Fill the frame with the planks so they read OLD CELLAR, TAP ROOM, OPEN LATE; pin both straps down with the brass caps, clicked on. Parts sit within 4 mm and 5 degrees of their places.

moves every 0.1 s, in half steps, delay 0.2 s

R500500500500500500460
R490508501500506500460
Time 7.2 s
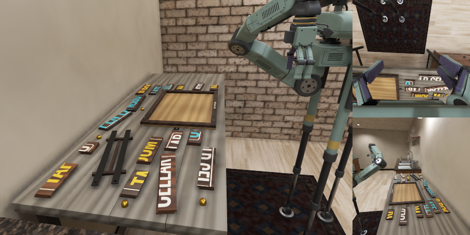C525 R598550437500600500487500401120e572533512

R476522503500514500460
R454542508500526500460
R437556512500536500460
R421566515500546500467
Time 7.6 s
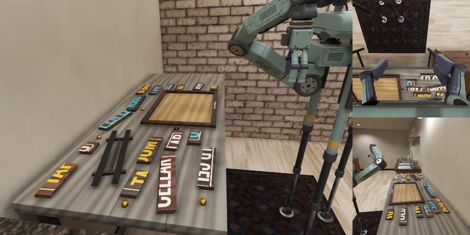C525 R595553438500600500480500402102e571534514

R411572516500552500500
R407574517500554500500
R407572517498554501500
R406566515498554501500
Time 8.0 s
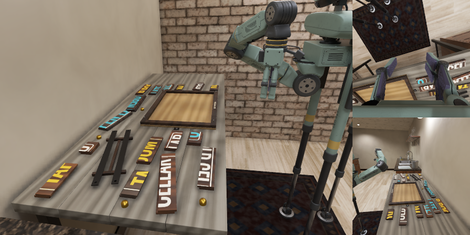C525 R578568441500600500449501414066e569539523

R404564516501556502500
R404560516501556502500
R405556518501556502500
R407550517499554503500
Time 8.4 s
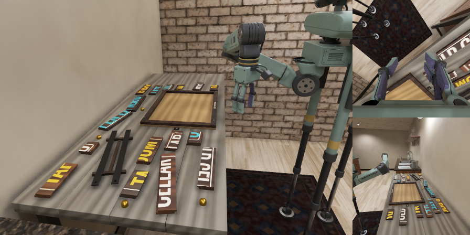C525 R558582444501600500419501441065e568545530

R404550516499556503500
R404546516499556503500
R406542515500554500500
R412538513501550502500
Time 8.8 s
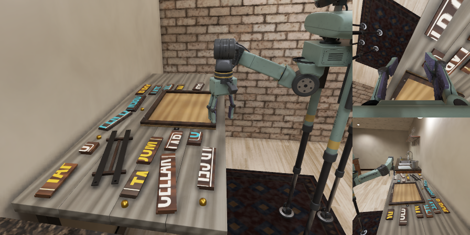C525 R539592448500600500403501477065e567549532

R420536513501546502500
R438532509499536503500
R456528506499526503500
R475522502499514503500
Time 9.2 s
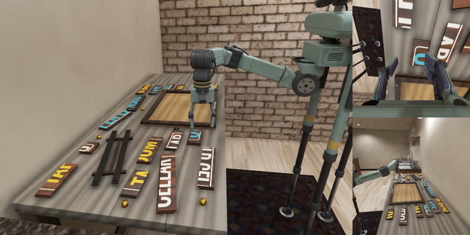C525 R520601451501600500401501514065e564553528

R489514499
R498508501
R502504499500500500500
R502502499
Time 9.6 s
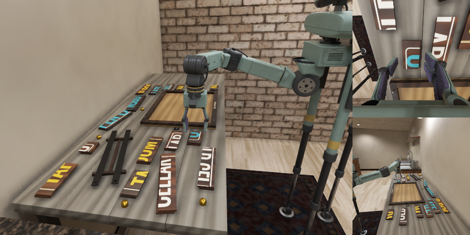C525 R517605451500600500402500520065e564555528

hold
hold
R500504500
R500522500
R502540499
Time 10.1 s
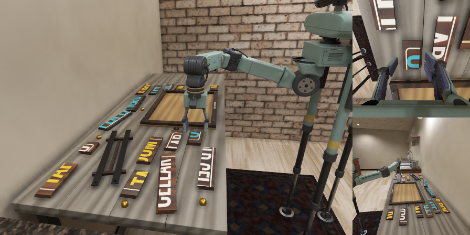C525 R517605451500600500402500520065e564555528

R502540499
R499526498
R500512500
hold
